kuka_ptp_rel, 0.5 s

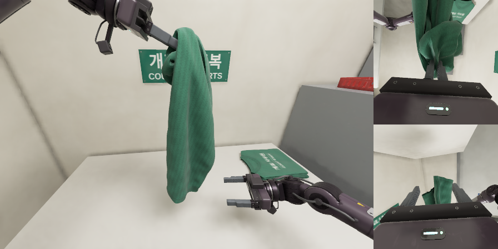R joints 56 72 -67 105 -24 48 58, 490 -132 234, 9 98 -18, -100 10 0, 84. L joints 143 29 -97 55 -60 68 85, 528 53 702, 16 -87 -46, 98 18 1, 8. Torso joints 705. Base. Head 3 24. Camera 148 4 651, 91 5 -41, 5 -100 0

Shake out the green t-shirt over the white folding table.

R: PTP_REL {A1 4.67, A2 -4.00, A3 -2.34, A4 -5.65, A5 -7.20, A6 7.02, A7 -5.58}
R: GRIP(81.1)
L: PTP_REL {A1 1.24, A2 -7.61, A3 -13.35, A4 -12.20, A5 10.21, A6 23.46, A7 -3.13}
L: GRIP(4.9)
